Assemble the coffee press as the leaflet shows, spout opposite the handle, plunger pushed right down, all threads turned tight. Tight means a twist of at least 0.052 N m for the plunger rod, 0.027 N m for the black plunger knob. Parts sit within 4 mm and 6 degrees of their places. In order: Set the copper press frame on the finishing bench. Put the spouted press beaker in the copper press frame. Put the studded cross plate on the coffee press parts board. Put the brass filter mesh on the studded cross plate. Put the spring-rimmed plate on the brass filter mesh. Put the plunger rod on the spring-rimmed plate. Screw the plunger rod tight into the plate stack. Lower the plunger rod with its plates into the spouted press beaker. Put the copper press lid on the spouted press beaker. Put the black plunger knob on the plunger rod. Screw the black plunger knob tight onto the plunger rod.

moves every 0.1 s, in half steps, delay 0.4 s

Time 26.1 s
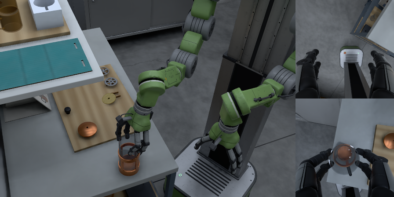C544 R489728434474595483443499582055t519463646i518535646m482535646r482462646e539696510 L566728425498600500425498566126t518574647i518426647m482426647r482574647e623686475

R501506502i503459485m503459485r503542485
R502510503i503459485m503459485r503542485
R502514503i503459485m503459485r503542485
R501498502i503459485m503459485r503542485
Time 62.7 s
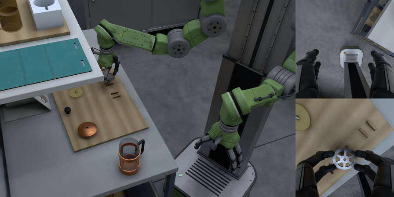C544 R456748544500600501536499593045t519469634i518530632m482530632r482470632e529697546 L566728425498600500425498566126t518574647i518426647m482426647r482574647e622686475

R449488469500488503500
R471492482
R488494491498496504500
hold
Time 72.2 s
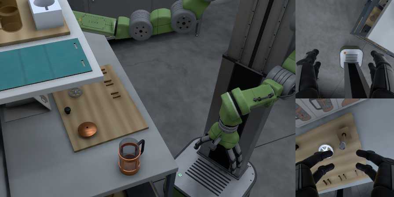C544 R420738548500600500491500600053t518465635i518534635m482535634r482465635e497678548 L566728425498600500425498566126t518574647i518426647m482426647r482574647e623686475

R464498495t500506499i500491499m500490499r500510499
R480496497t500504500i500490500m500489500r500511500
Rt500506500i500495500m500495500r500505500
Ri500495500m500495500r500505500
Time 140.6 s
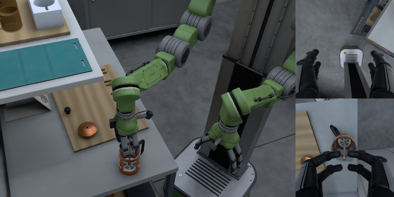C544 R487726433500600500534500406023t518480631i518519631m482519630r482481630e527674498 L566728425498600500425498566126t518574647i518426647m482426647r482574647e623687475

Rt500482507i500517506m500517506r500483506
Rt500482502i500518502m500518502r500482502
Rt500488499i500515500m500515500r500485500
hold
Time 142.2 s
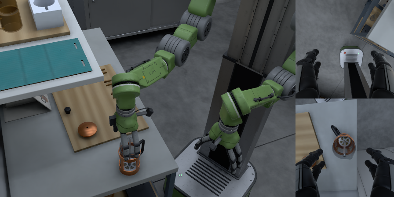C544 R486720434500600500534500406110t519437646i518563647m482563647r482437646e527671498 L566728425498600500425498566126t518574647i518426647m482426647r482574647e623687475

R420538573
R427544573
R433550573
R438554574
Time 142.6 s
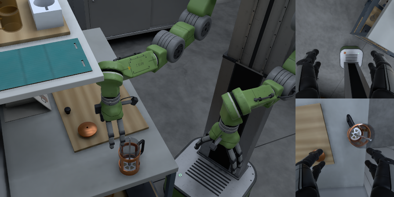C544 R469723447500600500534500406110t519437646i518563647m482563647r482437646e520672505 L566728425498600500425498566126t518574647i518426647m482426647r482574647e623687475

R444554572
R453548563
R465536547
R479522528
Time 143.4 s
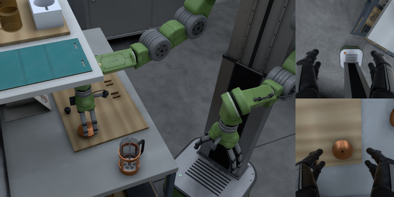C544 R446742473501600500534499406110t519437646i518563647m482563647r482437646e510680516 L566728425498600500425498566126t518574647i518426647m482426647r482574647e623687475

hold
hold
R503498498
hold
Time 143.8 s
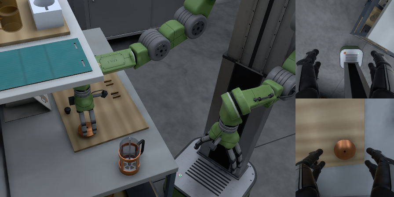C544 R446743473500600500534500406110t519437646i518563647m482563647r482437646e510680516 L566728425498600500425498566126t518574647i518426647m482426647r482574647e623687475

hold
hold
hold
Rt500497500i500503500m500503500r500497500
Rt500493501i500507501m500507501r500493501
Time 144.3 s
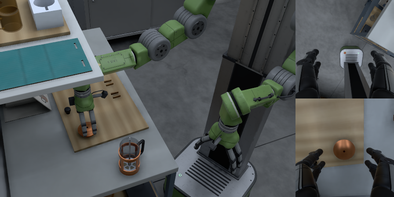C544 R446743473500600500534500406110t519437646i518563647m482563647r482437646e510680516 L566728425498600500425498566126t518574647i518426647m482426647r482574647e623687475

Rt500491500i500509500m500509500r500491500
Rt500493500i500507500m500507500r500493500
hold
hold
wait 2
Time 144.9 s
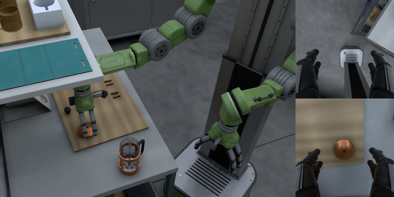C544 R446743473500600500534500406126t519427647i518573647m482573647r482427647e510680516 L566728425498600500425498566126t518574647i518426647m482426647r482574647e623687475

R502518503t500506500i500495500m500495500r500505500e499500498
R502536503t500511500i500489500m500489500r500511500e500504500
R502546503t500511500i500489500m500489500r500511500
R502544503498500501500t500509500i500489500m500489500r500511500
R504534502t500506500i500489500m500489500r500511500
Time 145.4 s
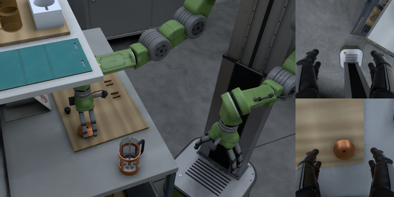C544 R446744473500600500534500406126t519428647i518572647m482572647r482428647e510680516 L566728425498600500425498566126t518574647i518426647m482426647r482574647e623687475

R503520500t500505500i500489500m500489500r500511500
R503508500t500505500i500489500m500489500r500511500
Rt500507500i500491500m500490500r500510500
Rt500508500i500496500m500496500r500504500
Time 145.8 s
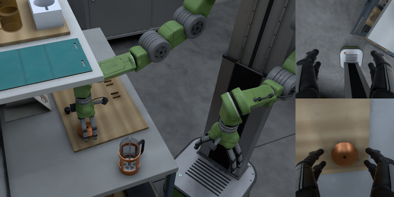C544 R446754473500600500534500406097t519442647i518555647m482555647r482445647e510682516 L566728425498600500425498566126t518574647i518426647m482426647r482574647e623687475

Rt500508500i500497500m500497500r500503500
Rt500498500i500496500m500496500r500504500
Rt500504500i500486499m500486499r500514499
Rt500502500i500499500m500500499r500500499
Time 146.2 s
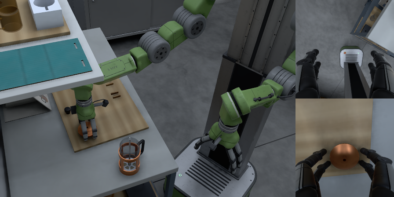C544 R446755473500600500534500406080t519450647i518546647m482546647r482454647e510683516 L566728425498600500425498566126t518574647i518426647m482426647r482574647e623687475

Ri500497500m500497500r500503500
Rt500499500i500501500m500501500r500499500
Rt500505500
Rt500511500
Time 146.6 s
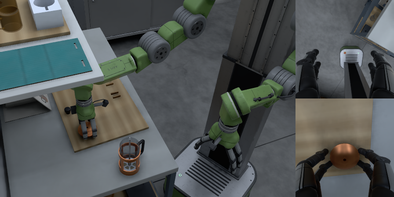C544 R446755473500600500534500406070t519454647i518541647m482540647r482458647e510683516 L566728425498600500425498566126t518574647i518426647m482426647r482574647e623687475

Rt500511500
Rt500500499i500493499m500493499r500507499
Rt500503499i500482498m500483498r500515499
Rt500510498i500475496m500476496r500522497
R503484500t500513498i500480497m500480497
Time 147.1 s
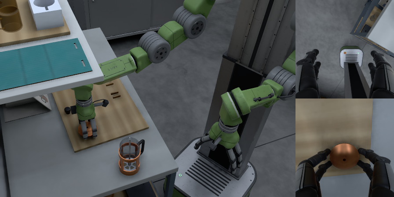C544 R446755473500600500534500406066t519460647i518542647m482541647r482457647e510683516 L566728425498600500425498566126t518574647i518426647m482426647r482574647e623687475

R503460500
R513440488
R528428471
R539422455
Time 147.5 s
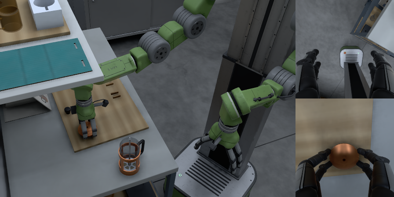C544 R446755473500600500534500406063t519459647i518538647m482537646r482458647e510682516 L566728425498600500425498566126t518574647i518426647m482426647r482574647e623687475

R545424446
R548424444
R549426443
R551432441
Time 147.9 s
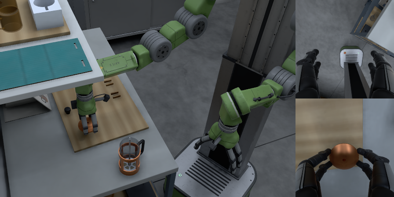C544 R449742469499600499534500406063t519459647i518538647m482537646r482458647e513679515 L566728425498600500425499566126t518574647i518426647m482426647r482574647e623687475

R553438437
R558444434
R560454430
R560462430e513468455
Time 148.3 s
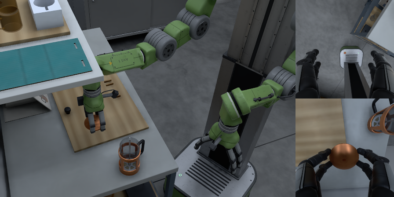C544 R459726457499600500534500406063t519459647i518538647m482537646r482458647e516674508 L566728425498600500425498566126t518574647i518426647m482426647r482574647e623687475

R559470433e513468455
R549476445e512476463
R535484463499502498500e507486472
R520488480e502492483
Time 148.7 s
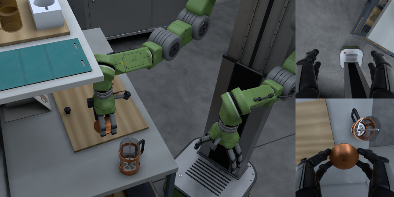C544 R471716442499600500534500406063t519459647i518538647m482537646r482458647e520667500 L566728425498600500425499566126t518574647i518426647m482426647r482574647e623687475

R508494494e498496491
R503498500e498498494
Re498498497
hold
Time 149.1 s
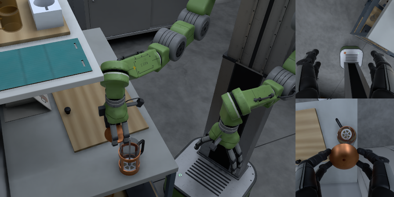C544 R480711431500600500533500406063t519459647i518538647m482537646r482458647e522664494 L566728425498600500425498566126t518574647i518426647m482426647r482574647e623687475

hold
hold
hold
hold
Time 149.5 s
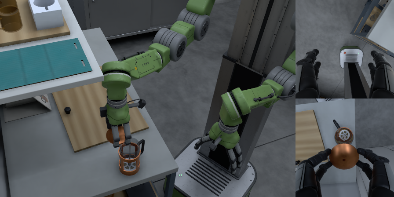C544 R480711431500600500533500406063t519459647i518538647m482537646r482458647e522663494 L566728425498600500425498566126t518574647i518426647m482426647r482574647e623687475

R501498504
hold
hold
hold
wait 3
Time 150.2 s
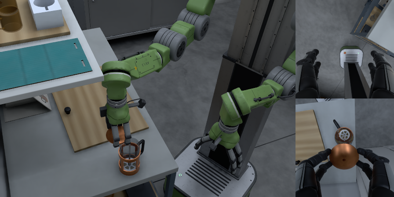C544 R480711431500600500533500406063t519459647i518538647m482537646r482458647e522664494 L566728425498600500425498566126t518574647i518426647m482426647r482574647e623687475

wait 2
R516500508494500505500
R530504513487500510500
R540506517484500512500
R542506516484500512500
R535510513486500511500
R526514511489500508500
R512518506
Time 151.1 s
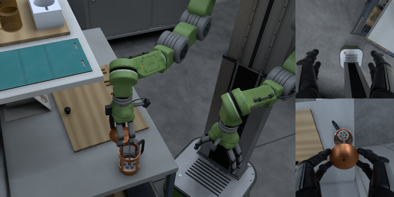C544 R485712432494600492533494406063t519459647i518538647m482537646r482458647e528671501 L566728425498600500425498566126t518574647i518426647m482426647r482574647e623687475

R504518502
R503516500
R502512503
R502506506
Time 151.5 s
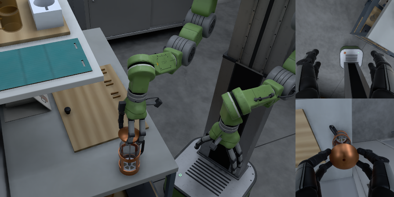C544 R490715434488598484533489406063t519459647i518538647m482537646r482458647e534680507 L566728425498600500425498566126t518574647i518426647m482426647r482574647e623687475

R504502509
R506502508
R504506505
R501510502
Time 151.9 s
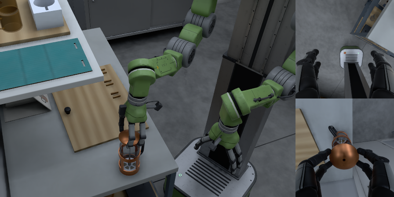C544 R491718435488598484533489406063t519459647i518538647m482538646r482458647e535681508 L566728425498600500425498566126t518574647i518426647m482426647r482574647e623687475

R501512502503500498500
R500512500508500494500
R499512498512500493500
R498512497516500491500
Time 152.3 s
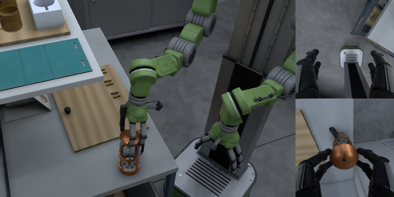C544 R491720435488598484533489406063t519459647i518538647m482537646r482458647e535682509 L566728425498600500425498566126t518574647i518426647m482426647r482574647e623687475

R498512497516500491500
R498510497512500493500
R499510498509500496500
R501508502505500496500
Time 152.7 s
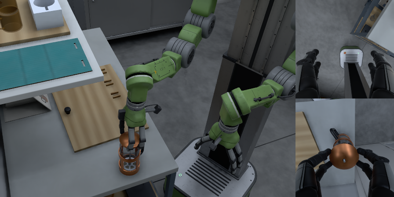C544 R491723435494600493533495406063t519459647i518538647m482538646r482458647e533679504 L566728425498600500425498566126t518574647i518426647m482426647r482574647e623687475

R501508504
hold
R501500502
hold
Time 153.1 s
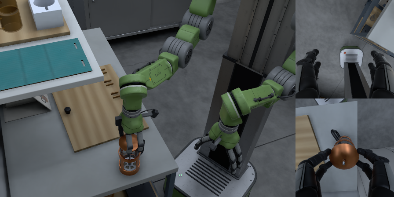C544 R490725434498600500533501406063t519459647i518538647m482537646r482458647e530676500 L566728425498600500425498566126t518574647i518426647m482426647r482574647e623687475

hold
R501504502
R501508502
R501508502
R501508502
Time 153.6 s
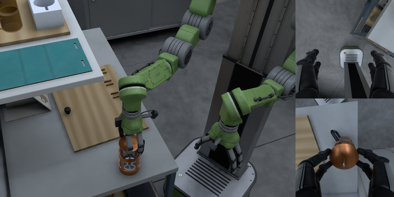C544 R490726434498600500533501406063t519459647i518538647m482538646r482458647e530676500 L566728425498600500425498566126t518574647i518426647m482426647r482574647e623687475

hold
R501500502
hold
hold
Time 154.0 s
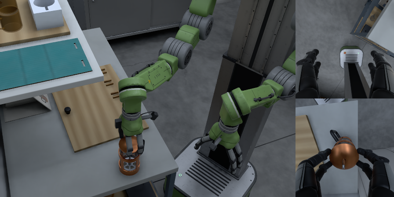C544 R490728434498600500533501406063t519459647i518538647m482537646r482458647e530677500 L566728425498600500425498566126t518574647i518426647m482426647r482574647e623687475

Rt500506500i500490499m500490499r500511499
Rt500501500i500499500m500499500r500500501
Rt500499500i500501500m500501500r500499500
Rt500499500i500501500m500502500r500499500
Rt500498500i500502500m500502500r500499500
Rt500497500i500503500m500502500r500498500
Rt500496500i500506500m500506500r500496500
Rt500498500i500505500r500497500
Ri500503500r500499500
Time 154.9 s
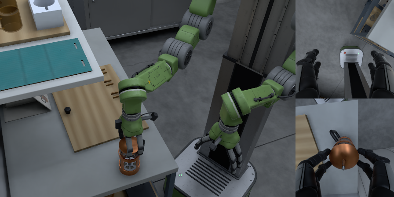C544 R490729434498600500533501406067t519457647i518540647m482540647r482456647e530677500 L566728425498600500425498566126t518574647i518426647m482426647r482574647e623687475

Rr500501500
R500484503
R497460502
R475458507498496504500
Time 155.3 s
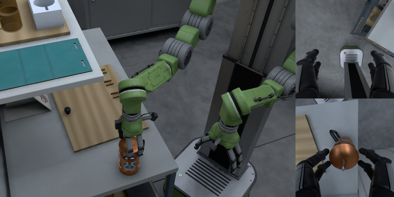C544 R490729434498600500533501406076t519454647i518546647m482545647r482453647e530677500 L566728425498600500425498566126t518574647i518426647m482426647r482574647e623687475

R438480514496490508500
R408506522494486512500
R395520524492484513500
R394526522491484514500e462506513
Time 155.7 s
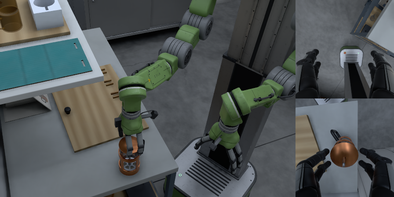C544 R489723434498600500533500406076t519454647i518546647m482546647r482454647e529675500 L566728425498600500425498566126t518574647i518426647m482426647r482574647e623687475

R394526522492484516500e464502515
R395526524490484517500
R397526526492482516500
R399526532492480513500
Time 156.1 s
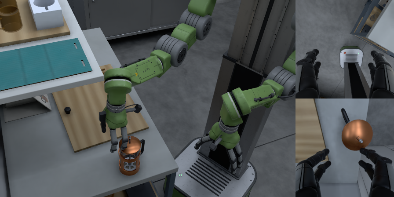C544 R470725438490599495543500410076t519454647i518546647m482546647r482454647e521675502 L566728425498600500425498566126t518574647i518426647m482426647r482574647e623687475

R400526540494478512500
R408528554497472510500
R419526566500468507500
R437522575504464502500
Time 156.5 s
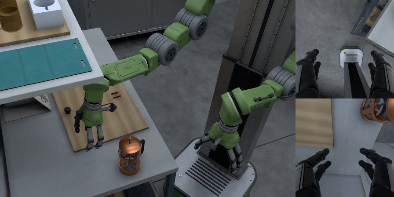C544 R447731443481597488554500416076t519454647i518546647m482546647r482454647e512675505 L566728425498600500425498566126t518574647i518426647m482426647r482574647e623687475

R458516580509464498500
R474514582512464493500
R487512582514466492500
R492510582516466491500
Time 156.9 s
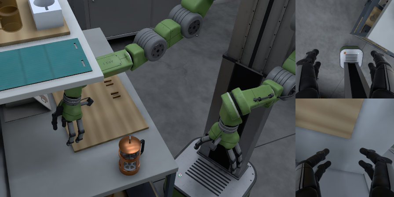C544 R428737454480596483571502429076t519454647i518546647m482546647r482454647e503673511 L566728425498600500425498566126t518574647i518426647m482426647r482574647e623687475

R493508580516466491500
R494508578516466491500
R494508575517468492500
R495506564512474493500
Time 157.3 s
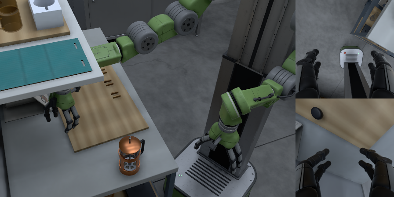C544 R422741472489599487587503451076t519454647i518546647m482546647r482454647e497670517 L566728425498600500425498566126t518574647i518426647m482426647r482574647e623687475

R498502547509480496500e484490509
R502502529506488498500e491498504
R502498513504496499500e493498500
hold
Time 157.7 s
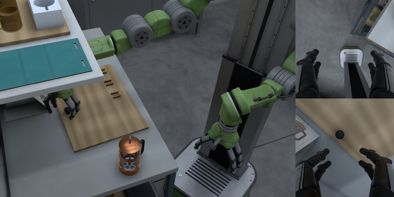C544 R420743489498600497597501474076t519454647i518546647m482546647r482454647e492666521 L566728425498600500425498566126t518574647i518426647m482426647r482574647e623687475

R503496500500500500500
hold
hold
hold
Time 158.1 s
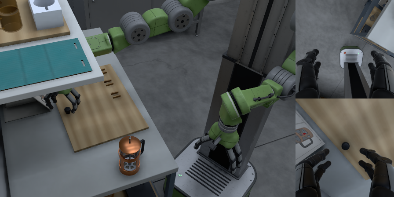C544 R420744494500600500598500481076t519454647i518546647m482546647r482454647e491666522 L566728425498600500425498566126t518574647i518426647m482426647r482574647e623687475

hold
R506498498
hold
hold
hold
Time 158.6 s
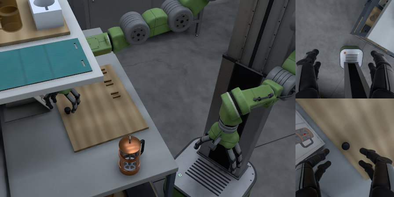C544 R420744494500600500598500481076t519454647i518546647m482546647r482454647e491666522 L566728425498600500425499566126t518574647i518426647m482426647r482574647e623687475

R507512502t500505500i500494500m500494500r500505500
R512528503t500511500i500489500m500489500r500511500
R510536503t500512500i500488500m500488500r500512500
R506534501t500512500i500488500m500488500r500512500
